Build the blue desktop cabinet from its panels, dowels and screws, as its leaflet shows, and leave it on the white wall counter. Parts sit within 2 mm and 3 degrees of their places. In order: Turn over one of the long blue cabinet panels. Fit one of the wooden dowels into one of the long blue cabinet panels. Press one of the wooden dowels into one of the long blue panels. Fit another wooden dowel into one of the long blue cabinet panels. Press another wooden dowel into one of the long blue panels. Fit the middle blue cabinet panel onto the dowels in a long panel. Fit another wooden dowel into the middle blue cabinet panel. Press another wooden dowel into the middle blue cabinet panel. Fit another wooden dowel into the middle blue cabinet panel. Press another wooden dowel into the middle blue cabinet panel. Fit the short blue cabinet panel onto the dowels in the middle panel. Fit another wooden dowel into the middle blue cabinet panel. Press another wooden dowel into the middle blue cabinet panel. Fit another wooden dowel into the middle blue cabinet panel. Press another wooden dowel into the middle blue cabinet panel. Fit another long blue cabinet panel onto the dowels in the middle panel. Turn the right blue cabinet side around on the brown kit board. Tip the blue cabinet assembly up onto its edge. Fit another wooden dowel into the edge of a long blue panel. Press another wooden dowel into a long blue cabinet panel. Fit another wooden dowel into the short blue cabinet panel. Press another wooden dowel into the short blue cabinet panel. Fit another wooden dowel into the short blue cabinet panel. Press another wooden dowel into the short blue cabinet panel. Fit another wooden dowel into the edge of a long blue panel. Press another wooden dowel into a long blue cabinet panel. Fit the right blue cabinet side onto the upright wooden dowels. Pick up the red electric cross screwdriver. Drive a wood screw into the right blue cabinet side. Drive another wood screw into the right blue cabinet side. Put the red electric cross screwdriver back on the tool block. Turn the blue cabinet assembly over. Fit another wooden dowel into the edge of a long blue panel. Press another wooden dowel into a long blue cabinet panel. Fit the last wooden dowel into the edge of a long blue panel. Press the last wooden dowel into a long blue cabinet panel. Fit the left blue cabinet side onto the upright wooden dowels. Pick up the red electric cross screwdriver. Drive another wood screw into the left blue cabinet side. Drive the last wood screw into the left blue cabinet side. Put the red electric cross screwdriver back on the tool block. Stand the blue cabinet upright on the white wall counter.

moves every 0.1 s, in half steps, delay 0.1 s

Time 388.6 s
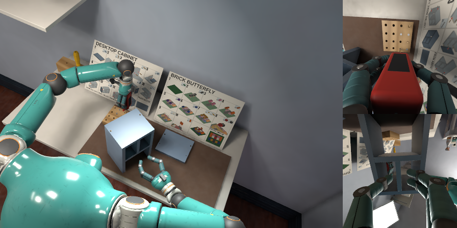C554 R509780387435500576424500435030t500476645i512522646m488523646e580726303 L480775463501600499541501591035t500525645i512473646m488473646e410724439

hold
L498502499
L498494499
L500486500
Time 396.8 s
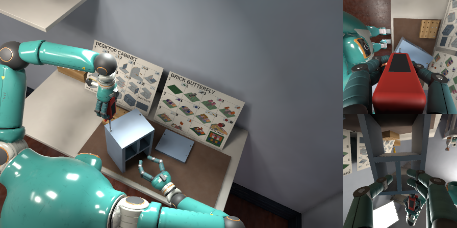C554 R509780387435500576424500435030t500476645i512522646m488523646e580726303 L469719408500600497542503591035t500526644i512473646m488474645e395668418

L499518502
L500520500
hold
hold
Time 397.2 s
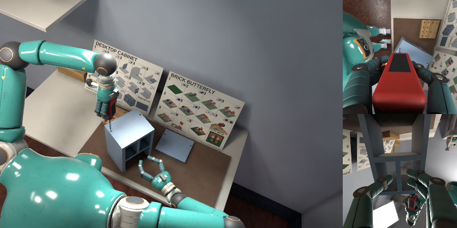C554 R509780387435500576424500435030t500476645i512522646m488523646e580726303 L469719408500600497542503591035t500526644i512473646m488474645e395668418

L499518502
hold
L499518502
hold
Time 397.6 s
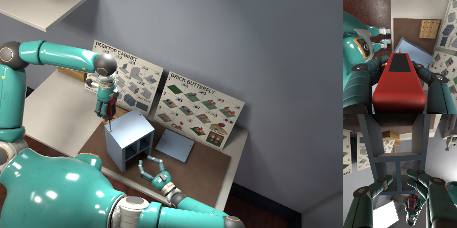C554 R509780387435500576424500435030t500476645i512522646m488523646e580726303 L469719408500600497541503591035t500526644i512473646m488474645e395668418

L500520500
hold
hold
hold
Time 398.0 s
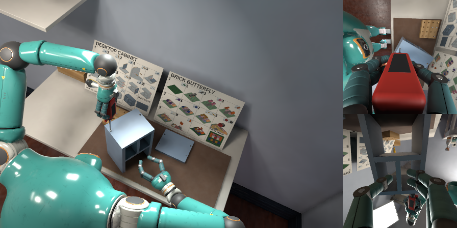C554 R509780387435500576424500435030t500476645i512522646m488523646e580726303 L469719408500600497541503591035t500526644i512473646m488474645e395668418

hold
L499520502
hold
hold
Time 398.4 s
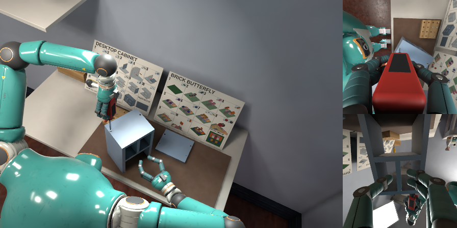C554 R509780387435500576424500435030t500476645i512522646m488523646e580726303 L469720408500600497541503591035t500526644i512473646m488474645e395668418

hold
hold
L499520502
hold
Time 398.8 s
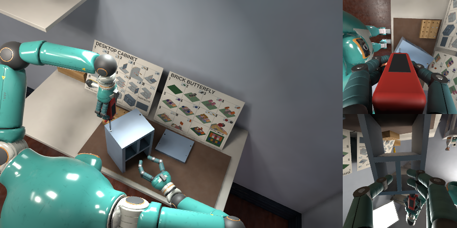C554 R509780387435500576424500435030t500476645i512522646m488523646e580726303 L469720408500600497541503591035t500526644i512473646m488474645e395668418

hold
hold
hold
hold
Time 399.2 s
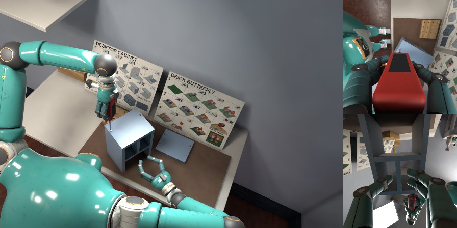C554 R509780387435500576424500435030t500476645i512522646m488523646e580726303 L469720408500600497541503591035t500526644i512473646m488474645e395668418

L500520500
hold
hold
L499520502
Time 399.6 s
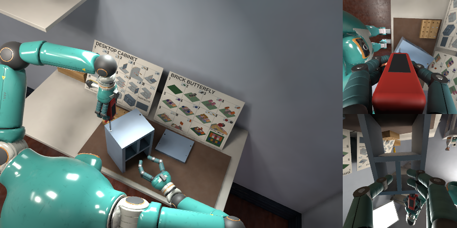C554 R509780387435500576424500435030t500476645i512522646m488523646e580726303 L469720408500600497541503591035t500526644i512473646m488474645e395668418

hold
L497520501
hold
hold
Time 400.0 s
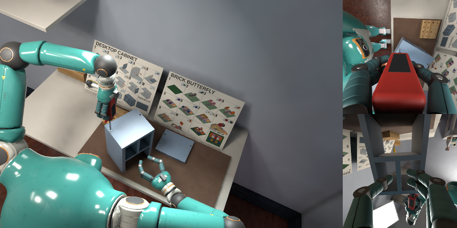C554 R509780387435500576424500435030t500476645i512522646m488523646e580726303 L469720408500600497541503591035t500526644i512473646m488474645e395668418

hold
hold
L499520502
hold
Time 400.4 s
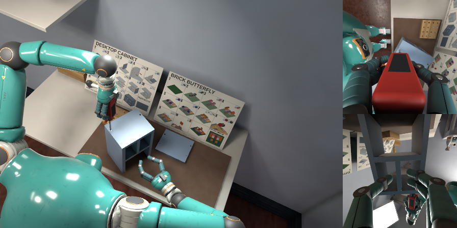C554 R509780387435500576424500435030t500476645i512522646m488523646e580726303 L469721408500600497541503591035t500526644i512473646m488474645e394668419

hold
L500520500
hold
L500522500
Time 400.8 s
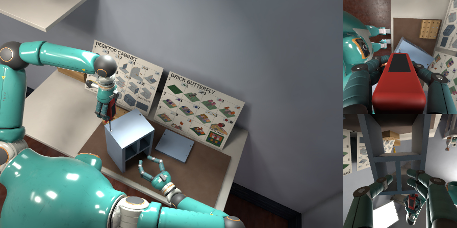C554 R509780387435500576424500435030t500476645i512522646m488523646e580726303 L469721408500600497541503591035t500526644i512473646m488474645e394668419

hold
L499520502
hold
hold
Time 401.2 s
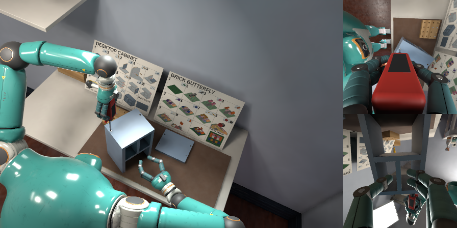C554 R509780387435500576424500435030t500476645i512522646m488523646e580726303 L469721408500600497541503591035t500526644i512473646m488474645e395668419

hold
hold
L499520502
L499522502
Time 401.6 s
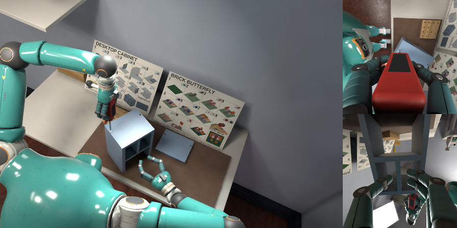C554 R509780387435500576424500435030t500476645i512522646m488523646e580726303 L469721408500600497541503591035t500526644i512473646m488474645e395668419

hold
hold
hold
hold
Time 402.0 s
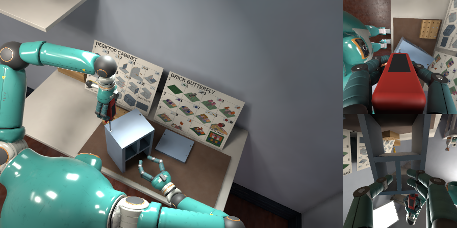C554 R509780387435500576424500435030t500476645i512522646m488523646e580726303 L469721408500600497541503591035t500526644i512473646m488474645e395668419

L500520500
hold
hold
hold
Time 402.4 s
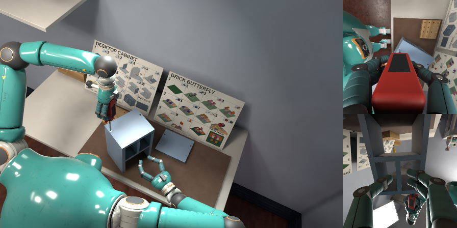C554 R509780387435500576424500435030t500476645i512522646m488523646e580726303 L469721408500600497541503591035t500526644i512473646m488474645e395668419

hold
L499520502
hold
hold
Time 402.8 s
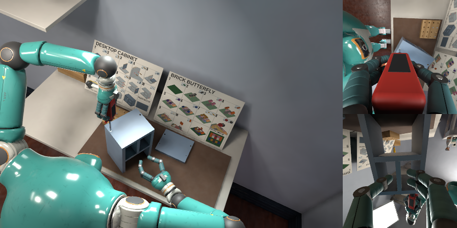C554 R509780387435500576424500435030t500476645i512522646m488523646e580726303 L469721408500600497541503591035t500526644i512473646m488474645e395668419

L499522502
hold
hold
hold
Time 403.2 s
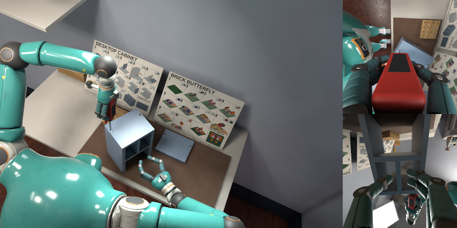C554 R509780387435500576424500435030t500476645i512522646m488523646e580726303 L469721408500600497541503591035t500525644i512473646m488474645e394669419

L500520500
hold
hold
hold
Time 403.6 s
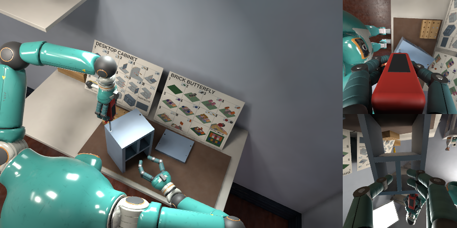C554 R509780387435500576424500435030t500476645i512522646m488523646e580726303 L469721408500600497541503591035t500525644i512473646m488474645e395669419

hold
hold
hold
L499486504
L498456514
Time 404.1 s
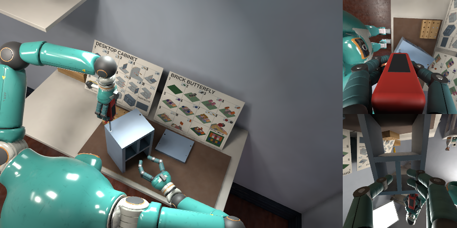C554 R509780387435500576424500435030t500476645i512522646m488523646e580726303 L469721408500600497541503591035t500525644i512473646m488474645e395668419

L500446548
L498460581
L497482604
L499496613
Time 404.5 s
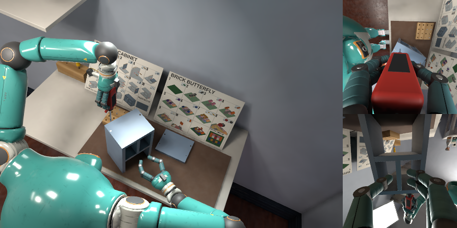C554 R509780387435500576424500435030t500476645i512522646m488523646e580726303 L469712418499600497542503591035t500525644i512473646m488473646e395669419

L498500615
L497504612
L498518606
L499540598
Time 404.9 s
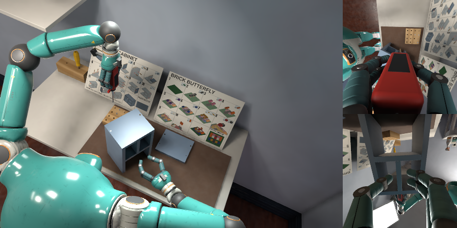C554 R509780387435500576424500435030t500476645i512522646m488523646e580726303 L468712443499600497543503590035t500525644i512473646m488473646e400675423

L500570575
L499594550e496538526
L499606537e490540526
L498606533500500500500e492544525
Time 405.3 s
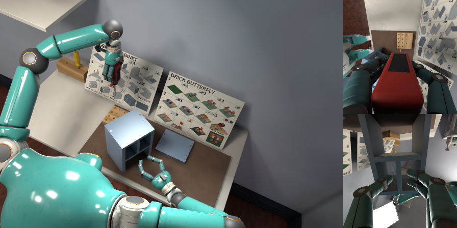C554 R509780387435500576424500435030t500476645i512522646m488523646e580726303 L468726460499600497543503590035t500525644i512473646m488473646e403683428

L500606534
L500606534
L499602529
L499588523
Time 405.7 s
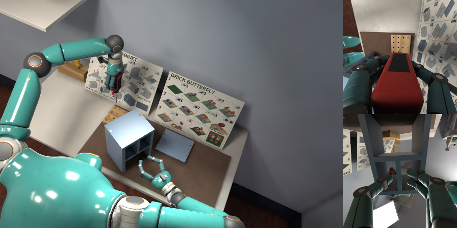C554 R509780387435500576424500435030t500476645i512522646m488523646e580726303 L467750467499600497543503590035t500525644i512473646m488473646e402693434

L500568515
L500550506
L499532502
L500520500
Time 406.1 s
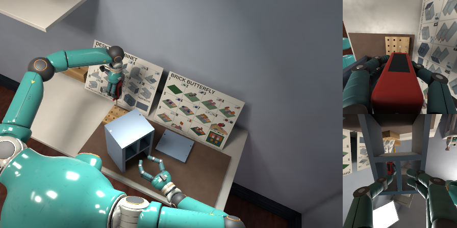C554 R509780387435500576424500435030t500476645i512522646m488523646e580726303 L467765471499600497543503590035t500525644i512473646m488473646e402701437

L501510498
L501506498
hold
hold
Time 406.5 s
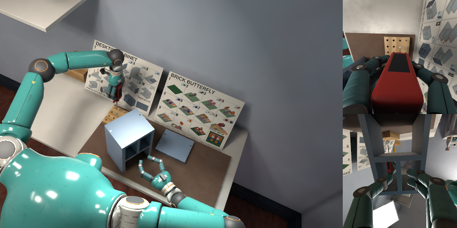C554 R509780387435500576424500435030t500476645i512522646m488523646e580726303 L467769471499600497543503590035t500525644i512473646m488473646e402703437

hold
L498504499
L498512499m500530489
L496522499
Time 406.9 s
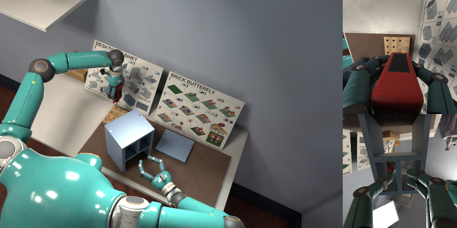C554 R509780387435500576424500435030t500476645i512522646m488523646e580726303 L467770470499600497543503590035t500525644i512473646m488473646e402703437

L498524499
L498520499
L501514498
L501510498
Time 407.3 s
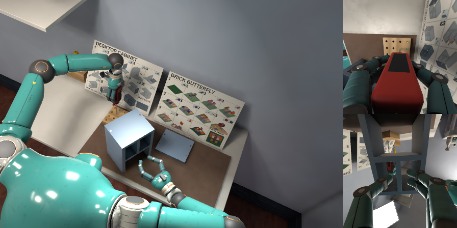C554 R509780387435500576424500435030t500476645i512522646m488523646e580726303 L467774470499600497543503590035t500525644i512473646m488473646e401705438

L500512500
L498514499
L498516499
hold
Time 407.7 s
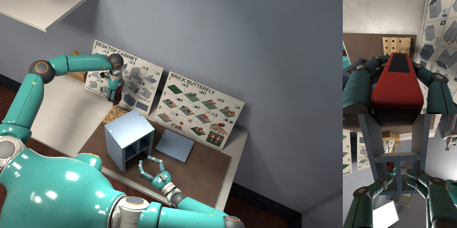C554 R509780387435500576424500435030t500476645i512522646m488523646e580726303 L467775470499600497543503590035t500525644i512473646m488473646e401706438

hold
hold
hold
L499506502
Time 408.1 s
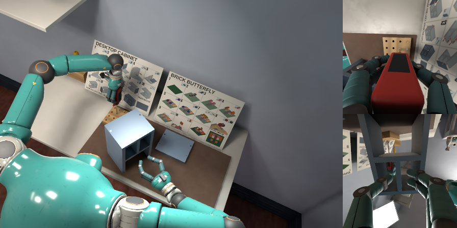C554 R509781387435500576424500435030t500476645i512522646m488523646e580726303 L467775470499600497543503590035t500525644i512473646m488473646e401706438

L499498502
L500490500
L498482499
L500472500
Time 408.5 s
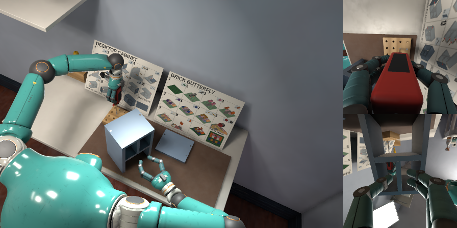C554 R509780387435500576424500435030t500476645i512522646m488523646e580726303 L467774470499600497543504590035t500525644i512473646m488473646e401706438

L501468498
L501468498
L500468500
L500468500
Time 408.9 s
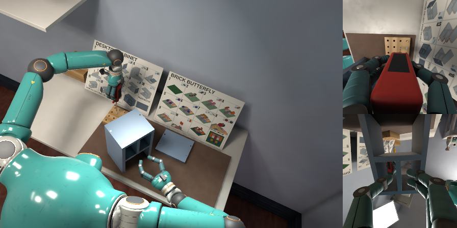C554 R509780387435500576424500435030t500476645i512522646m488523646e580726303 L467768470499600497543503590035t500525644i512473646m488473646e401703437

L500472500
L500478500
L500484500
L500490500
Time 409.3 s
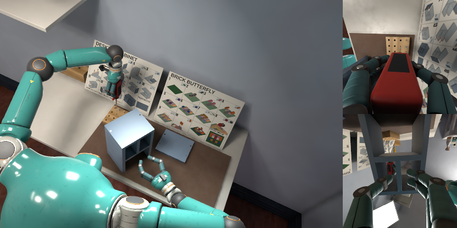C554 R509780387435500576424500435030t500476645i512522646m488523646e580726303 L467762470499600497543503590035t500525644i512473646m488473646e401700436

L500494500
hold
hold
hold
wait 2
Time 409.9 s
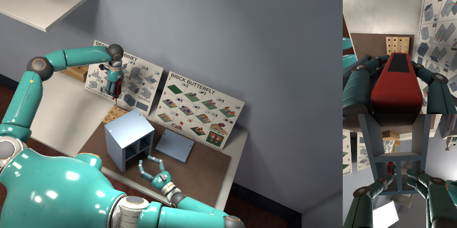C554 R509780387435500576424500435030t500476645i512522646m488523646e580726303 L467762470499600497543503590035t500525644i512473646m488473646e402700436

L500500500
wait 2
Lt500465484m500531488
hold
L499494497
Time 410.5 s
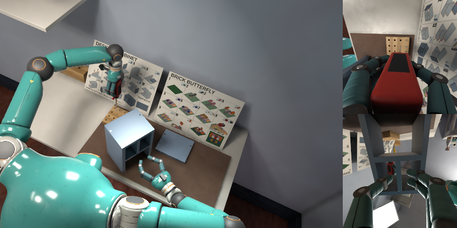C554 R509780387435500576424500435030t500476645i512522646m488523646e580726303 L467762470499600497543503590035t500525644i512473646m488473646e402700436

L500472492
L500444485e499466489
L501412475
L503394470
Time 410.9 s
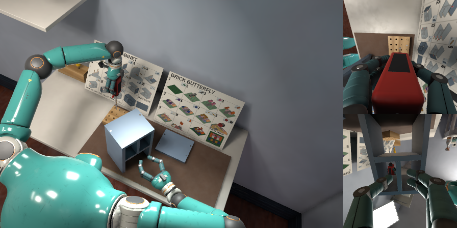C554 R509780387435500576424500435030t500476645i512522646m488523646e580726303 L467754468499600497543503590035t500526645i512473646m488473646e401696435

L504384468
L504384468
L504384468
L504386468
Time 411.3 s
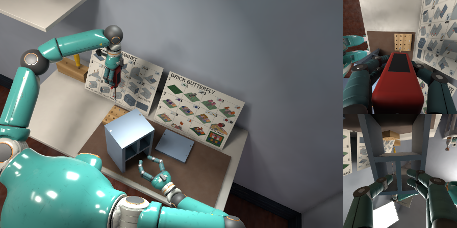C554 R509780387435500576424500435030t500476645i512522646m488523646e580726303 L468729461499600497543503590035t500525645i512473646m488473646e402686430

L502386467
L507390464
L529412448498500499500e544456453
L554440433e553460450
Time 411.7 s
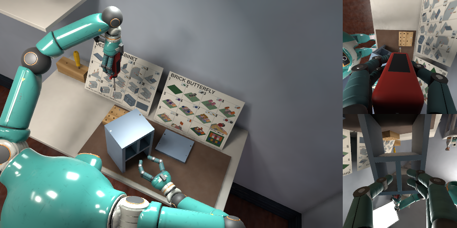C554 R509780387435500576424500435030t500476645i512522646m488523646e580726303 L470703452499600497543503590035t500526645i512473646m488473646e411674420

L575468427
L586490426
L589500437
L581502454499498497500
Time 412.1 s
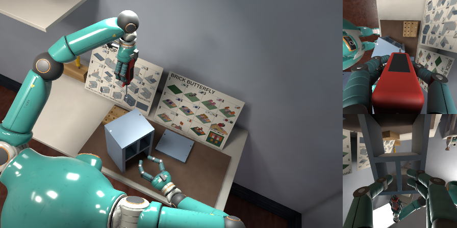C554 R509780387435500576424500435030t500476645i512522646m488523646e580726303 L486699438499600497543503590035t500525645i512473646m488473646e421671413

L561514471
L538522485
L516524495
L503518499
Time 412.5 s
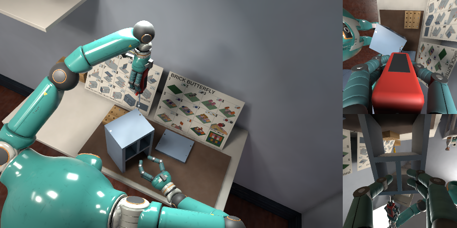C554 R509780387435500576424500435030t500476645i512522646m488523646e580726303 L498703432500600496542503591035t500525645i512473646m488473646e435675407

L498510499
hold
L500500500
L500500500
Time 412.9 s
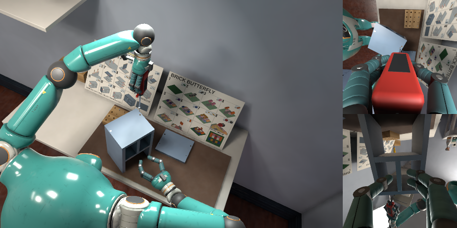C554 R509780387435500576424500435030t500476645i512522646m488523646e580726303 L498705432500600496542503591035t500525645i512473646m488473646e433675409

hold
hold
L502502501
L503508503
L505514506
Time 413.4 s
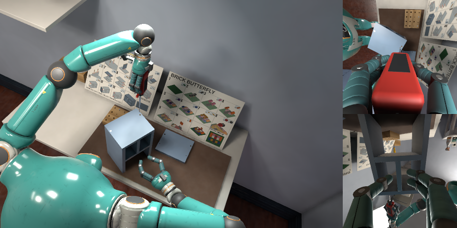C554 R509780387435500576424500435030t500476645i512522646m488523646e580726303 L498705432500600496542503591035t500525645i512473646m488473646e433675409

L506518508
L505522506
L503520503
L499514502
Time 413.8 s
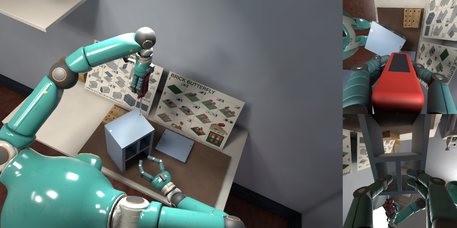C554 R509780387435500576424500435030t500476645i512522646m488523646e580726303 L499710434500600496542503591035t500525645i512473646m488473646e433677410

L500510500
L500508500
L500508500
L500508500
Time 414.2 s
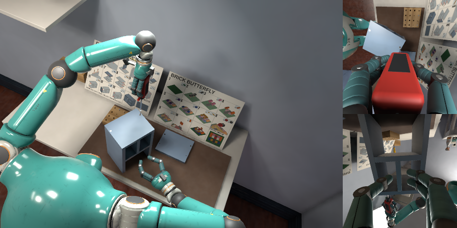C554 R509780387435500576424500435030t500476645i512522646m488523646e580726303 L499713434500600496542503591035t500525645i512473646m488473646e432677412

L500506500
hold
hold
hold
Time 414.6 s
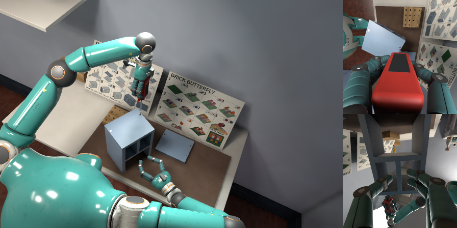C554 R509780387435500576424500435030t500476645i512522646m488523646e580726303 L499715434500600496542503591035t500525645i512473646m488473646e431678413

hold
hold
hold
hold
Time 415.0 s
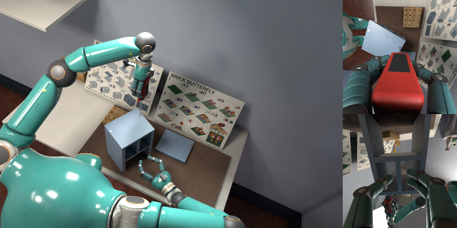C554 R509780387435500576424500435030t500476645i512522646m488523646e580726303 L499715434500600496542503591035t500525645i512473646m488473646e431678413

L499500497
L499506497
L500510500
L499512502
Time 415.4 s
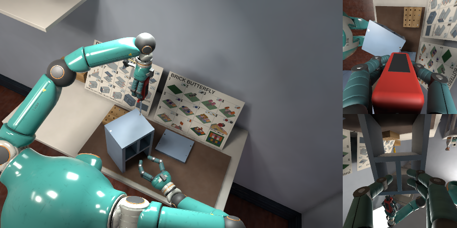C554 R509780387435500576424500435030t500476645i512522646m488523646e580726303 L499715434500600496542503591035t500525645i512473646m488473646e431678413

L500512500
L500512500
L500516500502500501500
L501518503
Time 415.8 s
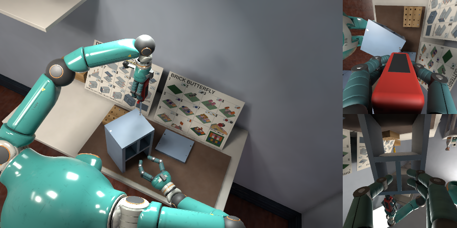C554 R509780387435500576424500435030t500476645i512522646m488523646e580726303 L499717434501600496542503591035t500525645i512473646m488473646e430678414

L501520503
hold
L501520503t500464482m500529489
hold
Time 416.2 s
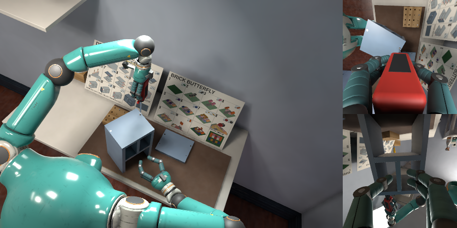C554 R509781387435500576424500435030t500476645i512522646m488523646e580726303 L499717434501600497541502591035t500526645i512473646m488474646e429678414

L504520501
L504520501
hold
L501520503
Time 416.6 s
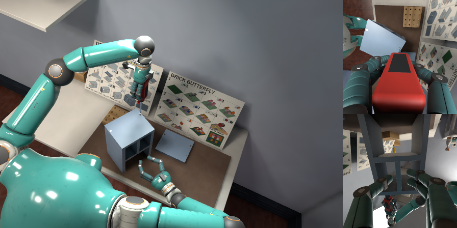C554 R509781387435500576424500435030t500476645i512522646m488523646e580726303 L499718433501600497541503591035t500525644i512473646m488473646e429678414

hold
hold
L503520503
hold
